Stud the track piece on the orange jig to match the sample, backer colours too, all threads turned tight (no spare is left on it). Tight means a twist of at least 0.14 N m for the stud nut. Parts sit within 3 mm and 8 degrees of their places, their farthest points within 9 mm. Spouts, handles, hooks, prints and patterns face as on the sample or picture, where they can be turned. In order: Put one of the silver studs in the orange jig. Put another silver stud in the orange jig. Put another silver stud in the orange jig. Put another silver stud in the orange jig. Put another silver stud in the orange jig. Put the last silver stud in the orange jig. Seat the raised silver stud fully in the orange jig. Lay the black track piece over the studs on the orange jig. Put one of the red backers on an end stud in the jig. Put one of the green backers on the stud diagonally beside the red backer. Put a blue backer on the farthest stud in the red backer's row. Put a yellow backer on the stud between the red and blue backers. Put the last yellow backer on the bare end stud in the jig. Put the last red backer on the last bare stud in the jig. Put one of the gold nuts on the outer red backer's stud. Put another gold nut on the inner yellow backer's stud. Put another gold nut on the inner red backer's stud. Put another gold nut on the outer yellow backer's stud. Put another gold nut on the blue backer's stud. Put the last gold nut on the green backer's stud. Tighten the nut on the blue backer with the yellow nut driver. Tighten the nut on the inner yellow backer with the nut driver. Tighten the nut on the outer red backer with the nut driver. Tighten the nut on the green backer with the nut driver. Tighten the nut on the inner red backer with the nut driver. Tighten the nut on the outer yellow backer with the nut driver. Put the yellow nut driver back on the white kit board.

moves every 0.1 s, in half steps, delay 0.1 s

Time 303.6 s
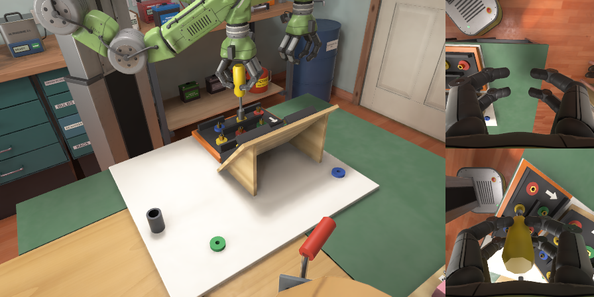C536 R502595454500600501587500451014t519484630i518515631m482514630r482484630e430561447 L552593489500600500586500551030t518523631i518477631m482478630r482523631e481542519

hold
Re494470499
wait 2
Rt500504499i501490494m501493497r500511493
R497496500500498500500t500501499i500497498m500498499r500504498
R496496501498496501500t500499500i500501500m500501500r500499500
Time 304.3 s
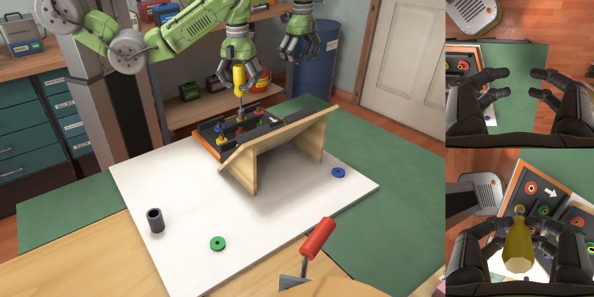C536 R502595454500600501585500447014t519484630i518515631m482514630r482484630e430561447 L552593489500600500586500551030t518523631i518477631m482478630r482523631e481542519

R497498503498492501500t500498500e498486501 Le502502499
R498498501500482500500t500497500i500502500m500502500r500498500
R498498501500470500500t500497500i500503500m500503500r500497500
R497500500499446498500t500496500i500505500m500504500r500496500
